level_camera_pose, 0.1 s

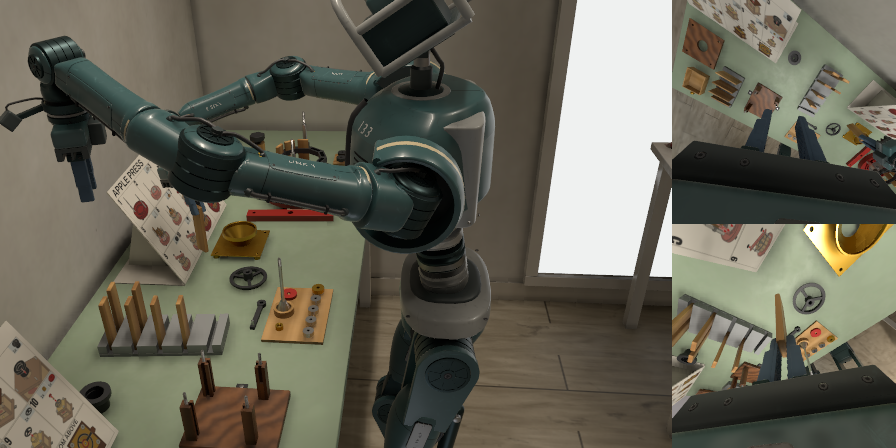R -354 750 1372, 23 95 -21, 69 0 73, 9. L -418 477 953, -1 100 0, -23 0 97, 34. Base. Camera 973, -2 51 86, 100 4 0
R412688593523595479569500573009 L396619488499600500477500597034 B500500500

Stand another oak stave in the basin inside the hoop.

R416686605528595487547498588000
